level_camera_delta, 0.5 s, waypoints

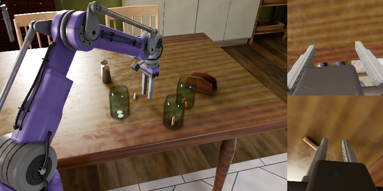R 19 663 972, -6 100 -5, 63 0 -78, 28. L -488 368 861, 0 100 0, 97 0 25, 80. Camera 702, 0 57 82, 100 -1 0

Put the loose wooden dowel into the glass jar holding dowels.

R490498506500484500500 L500500500
